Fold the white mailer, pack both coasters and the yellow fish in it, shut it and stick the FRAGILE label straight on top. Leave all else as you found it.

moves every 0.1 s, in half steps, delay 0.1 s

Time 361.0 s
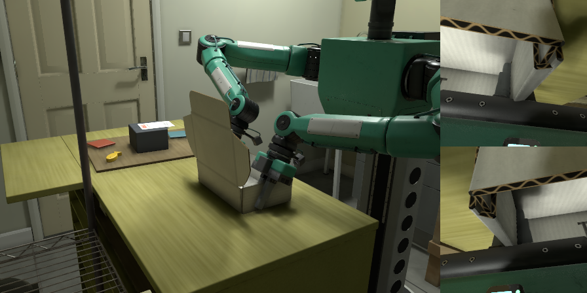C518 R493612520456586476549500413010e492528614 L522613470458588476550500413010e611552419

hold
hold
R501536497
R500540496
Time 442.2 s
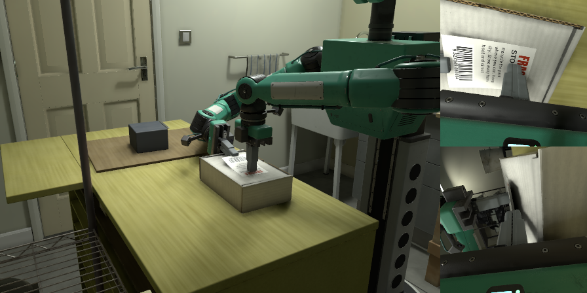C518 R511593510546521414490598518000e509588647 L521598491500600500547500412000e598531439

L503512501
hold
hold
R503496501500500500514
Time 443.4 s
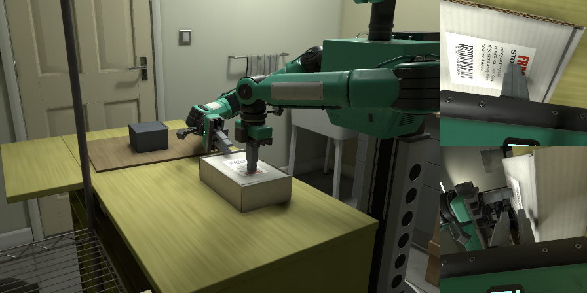C518 R506590520546521414490598518014e510588654 L521597491500600500547500412000e598532439

R469444567e506482537 L483470540
R470442564e508488532 L476480555
R471446561 L474494555
R476456548 L480508539
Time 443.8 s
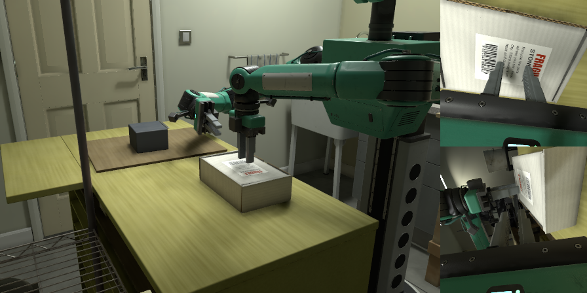C518 R498580534546521414490598518014e512584663 L516593500500600499547499412031e592529444

R484468533 L491518519
R496482515 L500520504
L503518501
R504498498 L503516501
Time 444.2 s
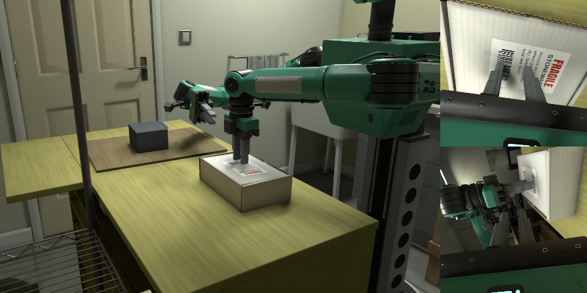C518 R495574540546521414490598518014e513581668 L514596504500600500547499412031e588531448

L502514499
L502512499
L502518499
hold
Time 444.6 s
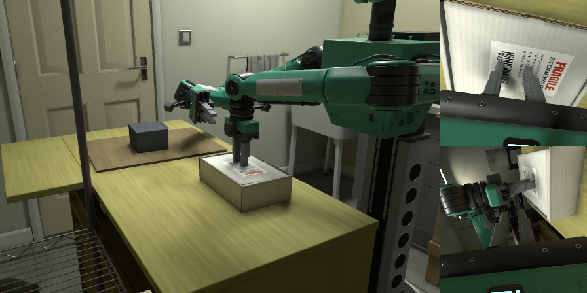C518 R495574540546521414490598518014e513581668 L514598504500600500547500412031e588532448

hold
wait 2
R499498498
hold
R501498497
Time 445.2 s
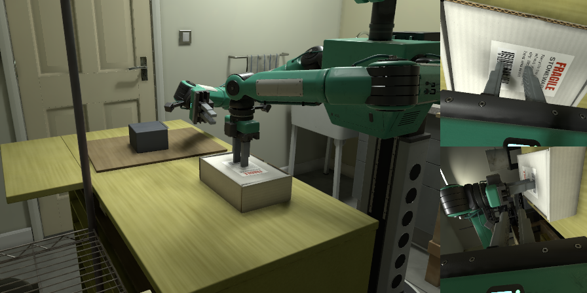C518 R495574540546521414490598518014e513581668 L514598504499600500547500412031e588532448

hold
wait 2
R500500500500500500540 L502498499
R500500500500500500540 L504476498501500497540e501484502
R502498499500500500540 L506444495500500500540e506466499
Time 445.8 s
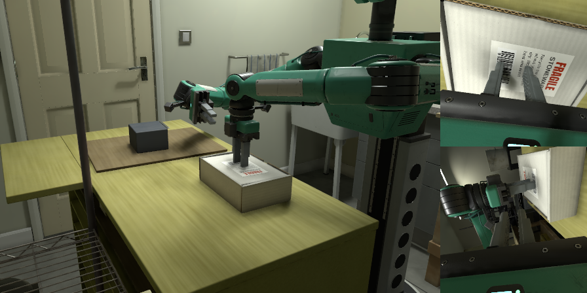C518 R495574540546521414490598518014e513582667 L514598504500600500547500412031e588532448

R506494499500500500540 L512420488500500500540
R506494499500500500540 L519416478500500500540
R504498500500500500535 L524422465500500500533
L526428455
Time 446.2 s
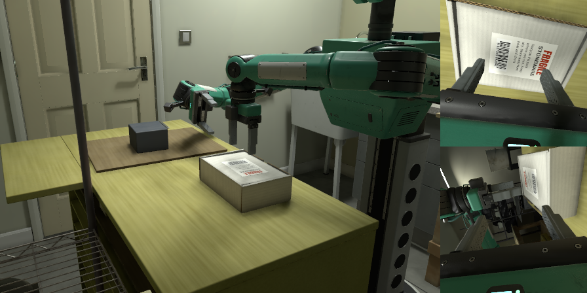C518 R495574540546520414490598518094e513581668 L515584501500600500547500412098e591524446

L527434453
L522448462
L516462473
L511482486
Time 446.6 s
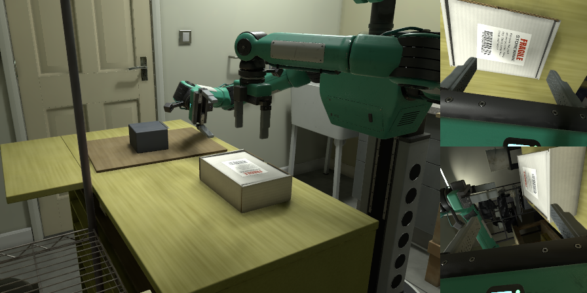C518 R495574540546520414490598518110e513581668 L520571492500600500547500412110e598519441

L505494496
hold
hold
hold
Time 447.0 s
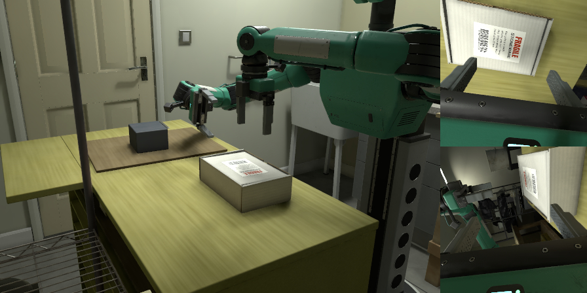C518 R495574540546520414490598518110e513581668 L521568491500600500547500412110e600518441

hold
R506498499
R506496499
hold
hold
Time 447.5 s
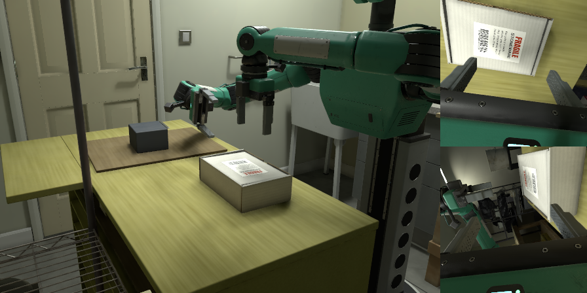C518 R495574540546520414490598518110e513581668 L521568491500600500547500412110e600518441

hold
hold
hold
hold
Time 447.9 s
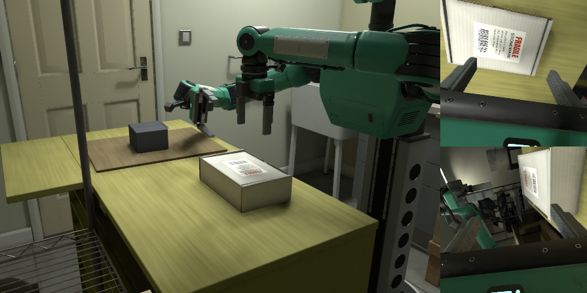C518 R495574540546520414490598518110e513581668 L521568491500600500547500412110e600518441

hold
hold
hold
hold
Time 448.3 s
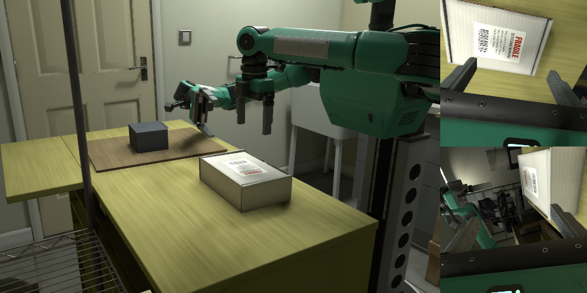C518 R495574540546520414490598518110e513581668 L521568491500600500547500412110e600518441

done
